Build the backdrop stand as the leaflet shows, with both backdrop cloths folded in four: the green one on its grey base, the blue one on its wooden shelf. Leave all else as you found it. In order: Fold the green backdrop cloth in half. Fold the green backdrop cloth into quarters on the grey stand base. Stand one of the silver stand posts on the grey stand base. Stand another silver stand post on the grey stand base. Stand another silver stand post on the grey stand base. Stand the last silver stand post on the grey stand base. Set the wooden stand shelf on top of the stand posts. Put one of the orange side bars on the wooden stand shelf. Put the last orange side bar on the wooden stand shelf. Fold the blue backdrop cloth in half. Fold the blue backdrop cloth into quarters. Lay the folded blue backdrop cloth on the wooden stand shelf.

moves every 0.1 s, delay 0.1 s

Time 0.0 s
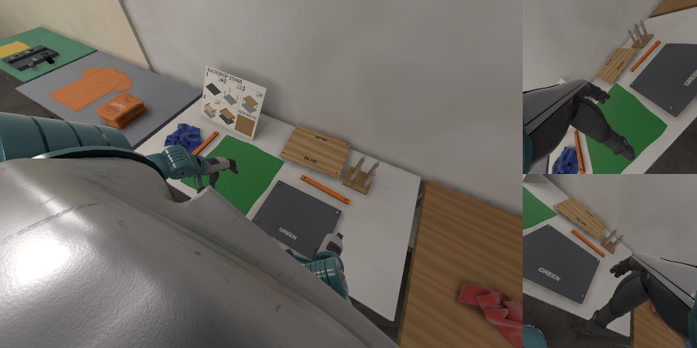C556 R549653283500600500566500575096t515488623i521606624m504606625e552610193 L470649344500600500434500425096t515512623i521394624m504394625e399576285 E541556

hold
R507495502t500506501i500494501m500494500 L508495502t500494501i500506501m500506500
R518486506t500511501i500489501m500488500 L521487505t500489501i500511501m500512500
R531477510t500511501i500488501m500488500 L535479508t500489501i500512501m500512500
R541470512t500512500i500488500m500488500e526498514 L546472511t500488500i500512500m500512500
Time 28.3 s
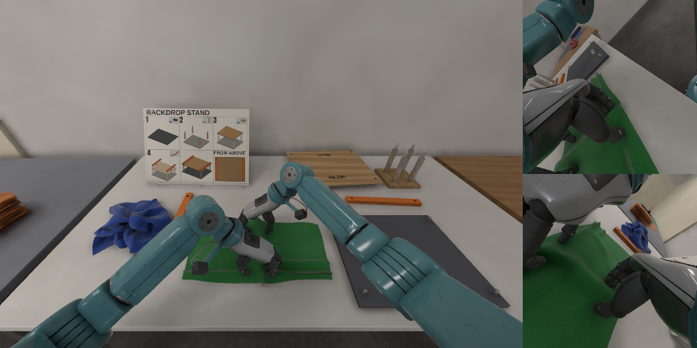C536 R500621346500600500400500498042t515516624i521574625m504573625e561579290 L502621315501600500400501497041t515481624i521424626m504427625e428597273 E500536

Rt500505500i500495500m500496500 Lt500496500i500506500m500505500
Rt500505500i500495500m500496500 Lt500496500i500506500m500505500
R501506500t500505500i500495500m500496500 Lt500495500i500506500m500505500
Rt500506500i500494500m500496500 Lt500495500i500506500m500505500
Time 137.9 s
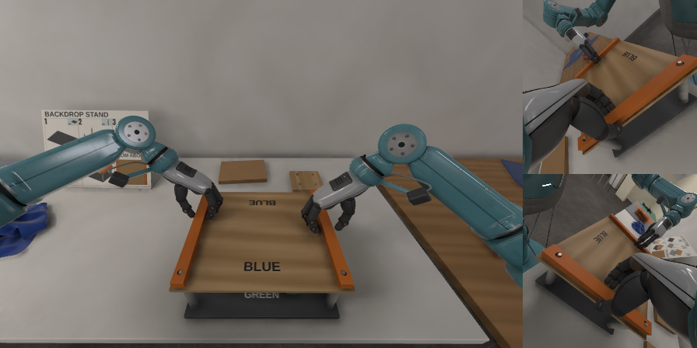C536 R541588323506600498400506501036t515521624i521572625m504572625e608566281 L467589333501600493400501501029t515475624i521432625m504432624e399549284 E500536

hold
R500496500 L500496500
R500486500 L500487500
R500477501500501500500 L500477500500499500500m500500501
R502471501500503500500 L498471500500496500500i500499500m500501500
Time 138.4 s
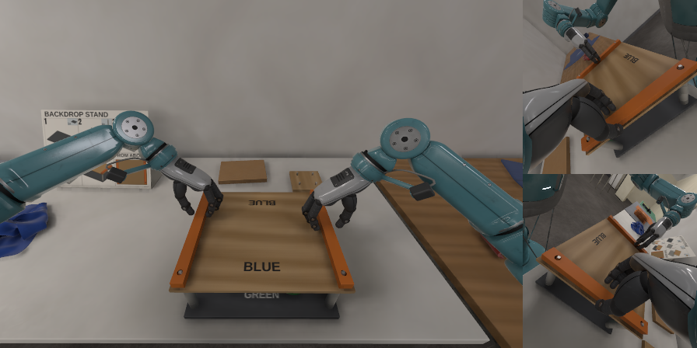C536 R541584323506600498400506501036t515521624i521572625m504572625e608565281 L467585333501600493400501501031t515476624i521432625m504429625e399548284 E500536

R506474503501509501500 L495473500501491501500
R510482506501517501500 L491482500501483501500i500499500
R514491508501523501500 L488491499501476501500e478490482
R517497509501528501500 L485496499502472501500
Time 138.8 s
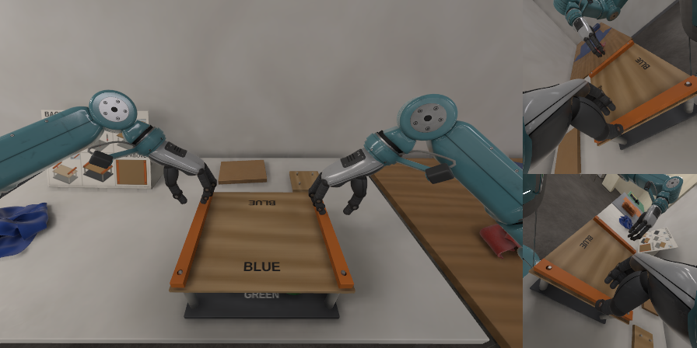C536 R544575325504600498402505519036t515521624i521572625m504572625e609561282 L464576333501600494402500482031t515476624i521431625m504430625e396543282 E500536

R518500510501530501500 L484499499502470501500
R518501510501530501500 L484500499502469501500
R518501510501530501500 L484500499502469501500t500501500
R518501510502530502500e513496487 L485499499502470501500
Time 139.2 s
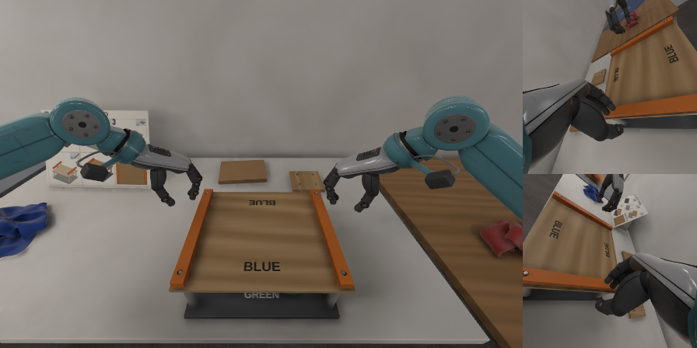C536 R551574329502600498419503559036t515521624i521572625m504572625e616560276 L457575333501600498419499441031t515476624i521430625m504430625e387540273 E500536

R516501509502527502500e511496489 L486499499501472501500
R513501507501522501500 L488500500501477501500
R509500505501516500500 L492500500501484500500
L496500500500492500500
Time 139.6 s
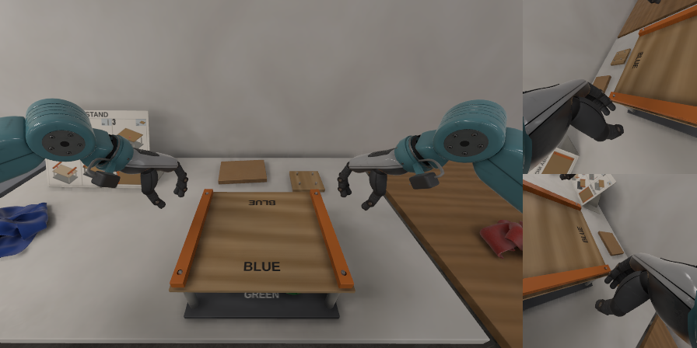C536 R558575333500600500446500584036t515521624i521572625m504572625e621559272 L451575333500600500447500415032t515476624i521430625m504430625e382538268 E500536

R501500501500502500500 L499500500
hold
hold
R500500499 B500502500
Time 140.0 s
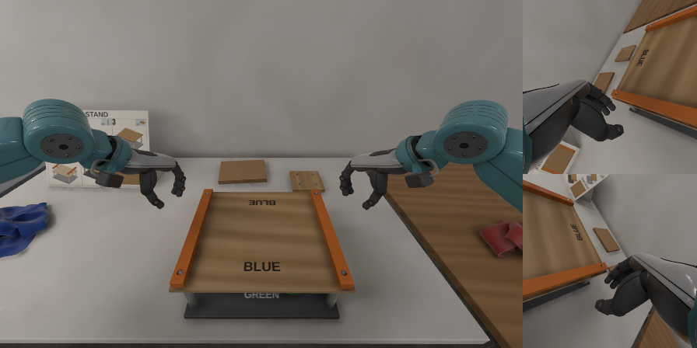C536 R558575333500600500450499587036t515521624i521572625m504572625e621559271 L451575333500600500450500413032t515476624i521430625m504430625e382538267 E500536

B500506500
B500511500
B499517500
B498523500
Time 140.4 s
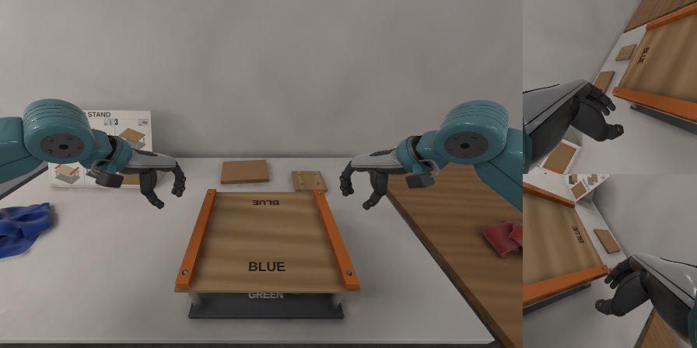C536 R558575333500600500450499586036t515521624i521572625m504572625e622559271 L451575333500600500450500413032t515476624i521430625m504430625e383538267 E500536

B498529500
B498535500
B498540500
B498545500
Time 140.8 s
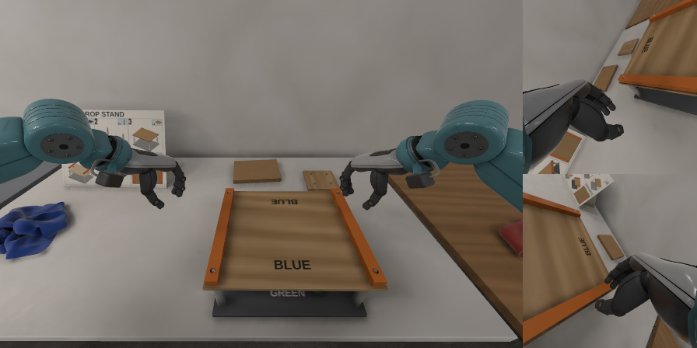C536 R558575333500600500450499586036t515521624i521572625m504572625e623559271 L451575333500600500450500413032t515476624i521430625m504430625e384538267 E500536

B498550500
B497554500
B497557500
R500500500 B497560500
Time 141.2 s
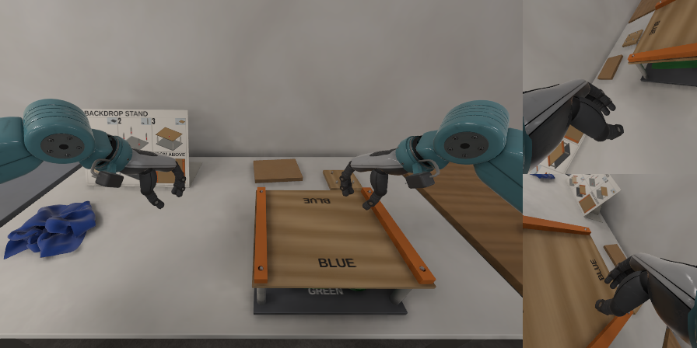C536 R558575333500600500450500586036t515521624i521572625m504572625e624559271 L451575333500600500450500413032t515476624i521430625m504430625e385538267 E500536

B497564500
B496566500
B496568500
B497569500
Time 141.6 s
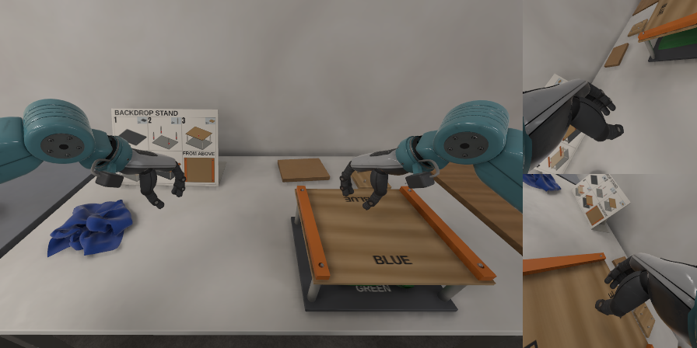C536 R558575333500600500450500586036t515521624i521572625m504572625e625559271 L451575333500600500450500413032t515476624i521430625m504430625e386538267 E500536

B497570500
B496571500
B496571500
B496570500
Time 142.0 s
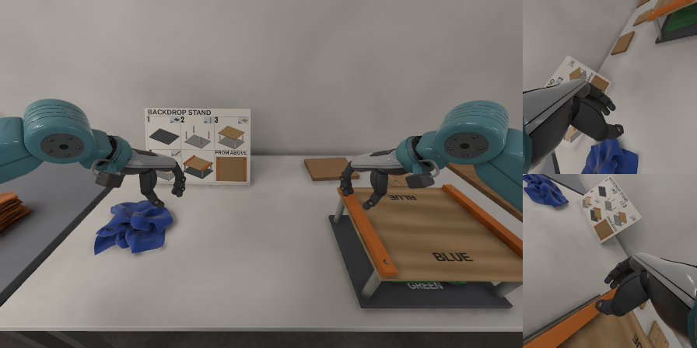C536 R558575333500600500450500586036t515521624i521572625m504572625e625559271 L451575333500600500450500413032t515476624i521430625m504430625e386538267 E500536

B497568500
B497567499
B497565500
B496562500
